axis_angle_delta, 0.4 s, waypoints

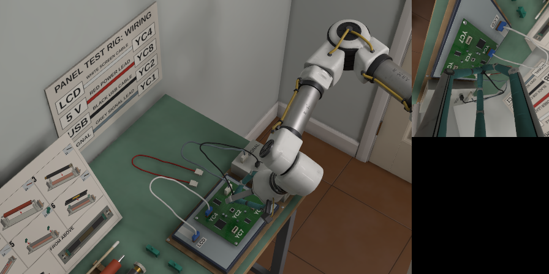R 503 -56 100, 55 -8 -83, 82 -13 55, 3, tips 0 -1 198, 10 5 199, -10 5 199. Base. Camera 172 761 1437, 29 -56 -78, -89 -46 0

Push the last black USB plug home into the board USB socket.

position: -0.1 0.3 -1.1; rotation: 0.86 -0.41 0.30 0.1; gripper: 1.6; thumb: 0.0 0.4 -0.2; index: -2.9 -0.7 -1.3; middle: 3.0 -0.7 -1.4
